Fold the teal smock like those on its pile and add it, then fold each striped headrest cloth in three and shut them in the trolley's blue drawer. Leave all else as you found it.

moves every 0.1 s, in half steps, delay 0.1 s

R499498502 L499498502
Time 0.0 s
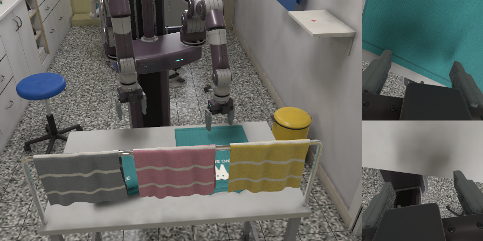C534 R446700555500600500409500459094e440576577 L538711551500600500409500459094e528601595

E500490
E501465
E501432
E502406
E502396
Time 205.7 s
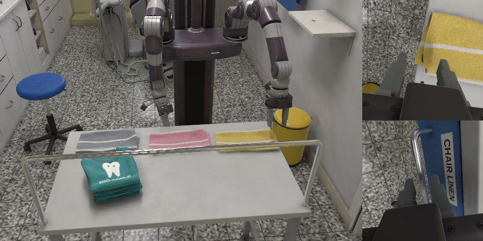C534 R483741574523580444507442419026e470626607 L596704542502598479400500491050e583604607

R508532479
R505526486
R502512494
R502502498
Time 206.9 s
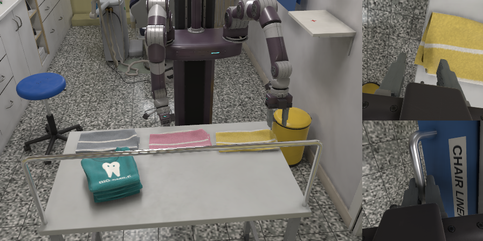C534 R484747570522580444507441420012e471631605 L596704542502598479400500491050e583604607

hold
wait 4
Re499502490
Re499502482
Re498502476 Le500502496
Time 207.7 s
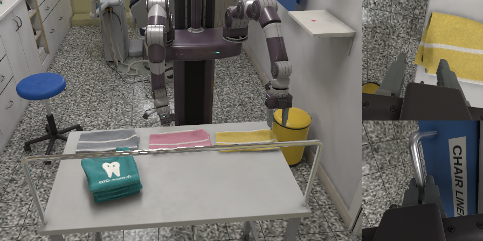C534 R484747570522580444508441420012e471631603 L596703542502598479400500491050e583604607

Re498502474 Le500506498
R500500504
R499500508
R499500514
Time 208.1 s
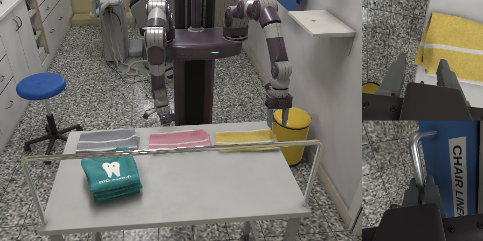C534 R484747570522580444508441420012e471631600 L596704542502598479400500491050e583604607

R498500522
R498500528
R497500532
R497500534
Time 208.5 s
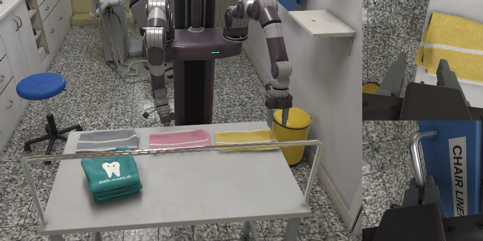C534 R484747574522579443508441420012e471632601 L596704542502598479400500491050e583604607

R497500534
R497500538
R496500546
R496500552
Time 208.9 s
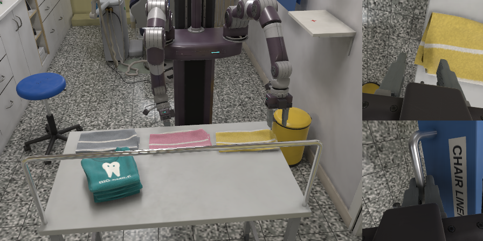C534 R484747581522579443507441420012e470633602 L596704542502598479400500491050e583604607

R495500558
R495500560e486516505
R495500562e484518503 Le500504498
R495500564
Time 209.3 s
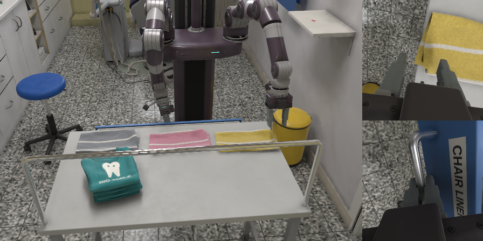C534 R483747594522579443508441420012e467636604 L596704542502598479400500491050e583604607

R495500564
R493500562
R493500560
R493500556
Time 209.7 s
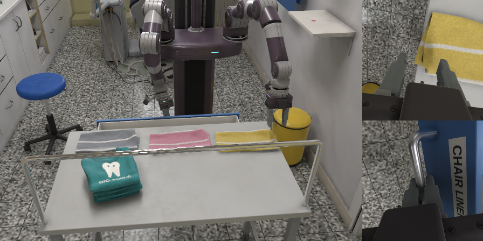C534 R482747606523579443507440420012e462641607 L596704542502598479400500491050e583604607

R494500552
R494500546e473520510
R495500538e473520506
R496500528e480518502 Le500502500
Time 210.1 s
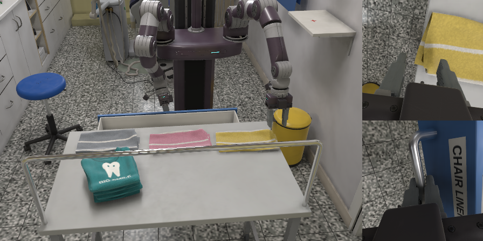C534 R481747616523579443507441420012e456646610 L596704542502598479400500491050e583605607

hold
hold
hold
hold
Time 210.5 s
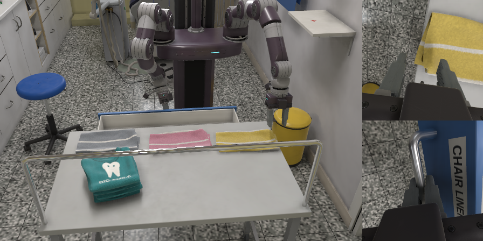C534 R481747617523579444507441420012e455647610 L596704542502598479400500491050e583604607

R498500502502500500515
hold
hold
hold
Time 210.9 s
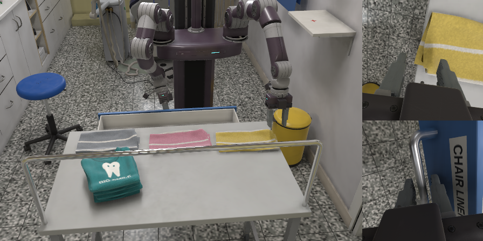C534 R480747617523580444507441419027e455646610 L596704542502598479400500491050e583604607

hold
R500498502e499508490 Le500502498
Re497512486
R500498502504500500500
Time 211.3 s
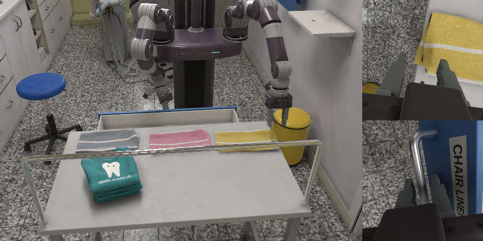C534 R480747617523580445507442419027e454648608 L596704542502598479400500491050e583605607

R500498504514500501500
R500496506522500502500
R498496506524502502500
R497496508526502502500
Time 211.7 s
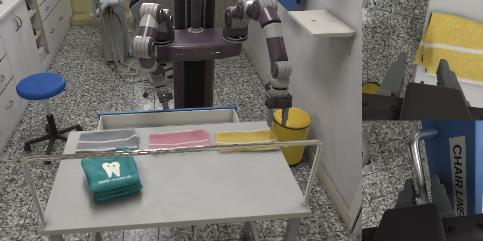C534 R480747618521587455508453412027e459641604 L596704542502598479400500491050e583605607

R497494508526500502500
R497490508526500502500
R497488508526500502500
R498482506522500502500
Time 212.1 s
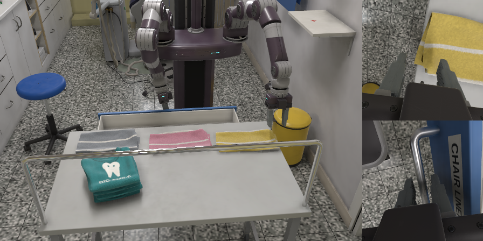C534 R480745619520594473508471405027e463631601 L596704542502598479400500491050e583605607

R498474504
R500464504504498500500
R500456504
R500452502500504500503
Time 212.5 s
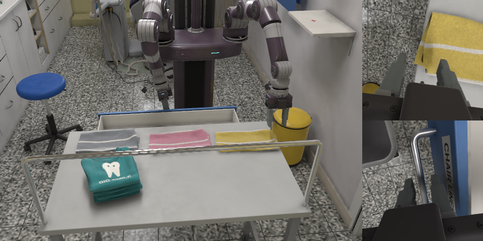C534 R479738620519596478509476403027e463621602 L596704542502598479400500491050e583605607

R500450498502510502500
R502448494504516504500
R507446489503520506500
R507448485503520508500
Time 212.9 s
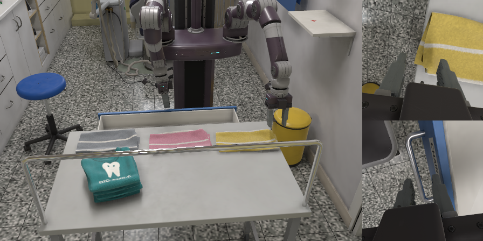C534 R480727619514597478499478402030e470607604 L596704542502598479400500491050e583605607

R507452483503520508500
R512458479502522504504
R516466473500530500500
R523470466498536496500
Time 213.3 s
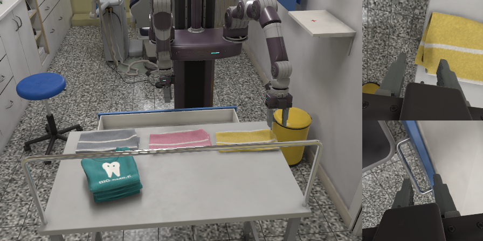C534 R483718614507597478482479404034e481594610 L596704542502598479400500491050e583605607

R532472456498538494500
R538474451499536492503
R543476443499536490500
R547480442499536488500
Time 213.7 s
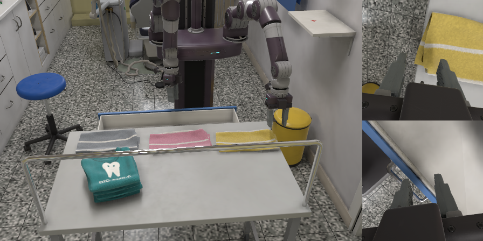C534 R492712602506597475452481414037e488587615 L596704542502598479400500491050e583605607

R549480440499534486500
R547480440501534486503
R545482441501534486500
R543484445503534486500
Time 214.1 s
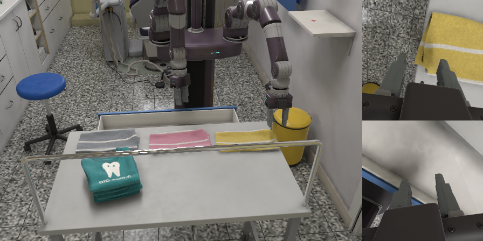C534 R501708590508596474433486427040e492584617 L596704542502598479400500491050e583605607

R540486451505532488500
R538486453507530491500
R538486455507530493500
R538486457505530492504
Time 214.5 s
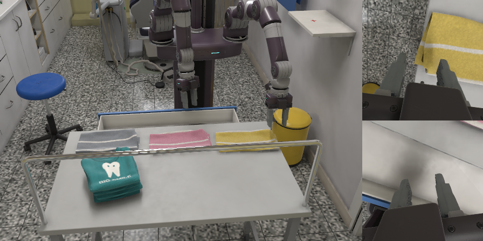C534 R510706580509597477417495445040e495584616 L596704542502598479400500491050e583604607

R537488459505530492500
R540488457507530493504
R540488455506530495500
R538490453504530494500
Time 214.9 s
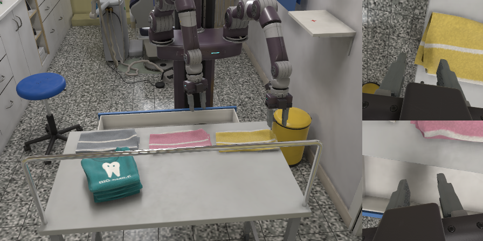C534 R518703570509598480406501465045e498587614 L596704542502598479400500491050e583604607

R538494449504532494500
R539496443504526494500
R542500433502516496500
R542502423500510498503
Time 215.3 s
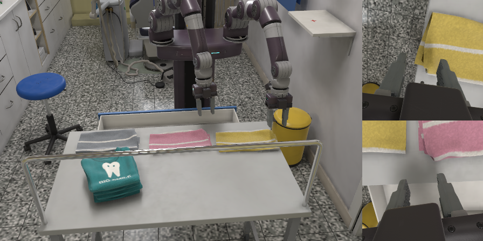C534 R528703555508598482401505484047e502594610 L596704542502598479400500491050e583604607

R545504417498508500500
R543504421498506502500
R536504431498506504500
R524504450496506504500
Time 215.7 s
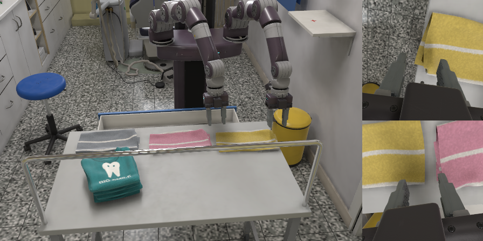C534 R537704539504598482401502490048e507608603 L596704542502598479400500491050e583604607

R510502477
hold
R498498502498500500500
R498498502
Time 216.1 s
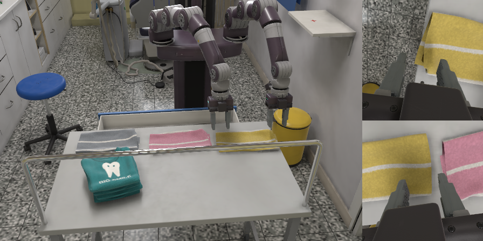C534 R537704538504598480400502491048e508612602 L596704542502598479400500491050e583604607

hold
hold
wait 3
R496510500500504496497 L493510493500502504495
R497522494501506492495 L489524483499506510489
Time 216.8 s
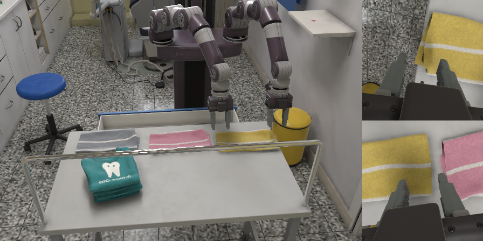C534 R537705538504598480400502491047e508612602 L596704542502598479400500491050e583606606

R497534490499508490500 L486536475499508512500
R499538488499508488500 L484538471499508512495
R497536492499508488500 L486534475499508510500
R497530494499508488500 L489530483497508510500
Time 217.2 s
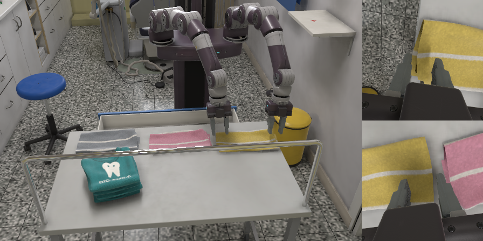C534 R537712535510597480401510497043e506618599 L593712536492598480400492497034e585617603

R498522500 L493522491
R500516502500502498497 L498516498
R500514502500500500497 L500512502
R498512502 L498512502500500500500
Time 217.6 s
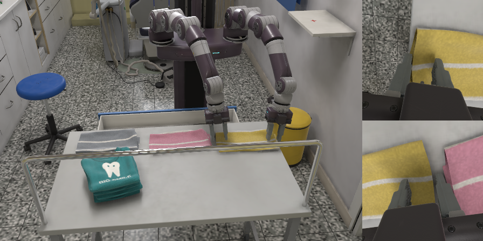C534 R537718535513597480401513500040e506622599 L593717534488597479401488500034e585622602

R498508502 L498508502
R498506502 L498506502
hold
hold
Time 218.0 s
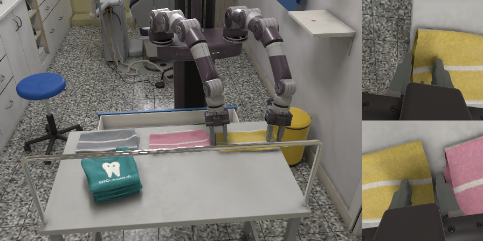C534 R537719534513597480401514500040e506623598 L593718534488597479401488500034e585624602

hold
R500502502
R500504502
R500506502
R500508502
hold
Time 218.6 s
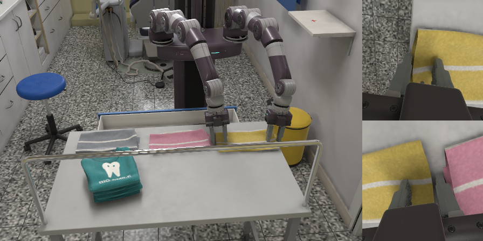C534 R537720535513597480401513500040e506624598 L593718534489597479401488500034e585624602

hold
R502506502498500496496 L498502504500500502497
R504504502498500494492 L496502504500500504493
R508504501501500492500 L494502502
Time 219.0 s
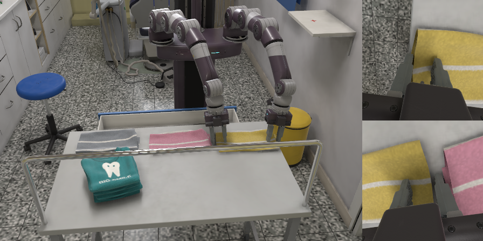C534 R537720535514597479401515500033e506623598 L592718534487597479401487500027e586624602

R508504501501500492494 L496502502502500504496
R510504501499500490500 L494504502502500506500
R508504501499500490495 L496502502499500508497
R510504501499500488500 L496502504499500508500
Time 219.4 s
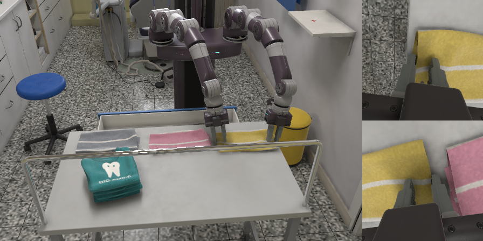C534 R538719535519596479402519500024e505623598 L591718534484596479401484500020e586625602

R508504501499500488494 L496504504501500508497
R510506501501500490500 L494504502501500510500
R508504501500500494493 L494504502499500510496
R510504501498500496494 L496504502499500510497
